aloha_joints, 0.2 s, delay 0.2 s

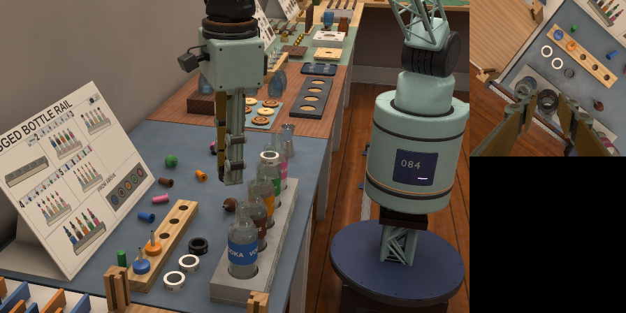R joints 25 46 62 -1 73 -146, 900 -401 235, -1 -1 -100, -85 -52 1, 39. Torso joints 21. Base. Camera 1703 -175 665, -87 -23 -44, -26 97 0
[0.428, 0.797, 1.077, -0.011, 1.269, -2.542, 0.22, 0.021, 0.000, 0.000, 0.000]

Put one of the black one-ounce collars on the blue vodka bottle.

[0.377, 0.855, 0.939, 0.003, 1.347, -2.725, 0.16, 0.021, 0.000, 0.000, 0.000]
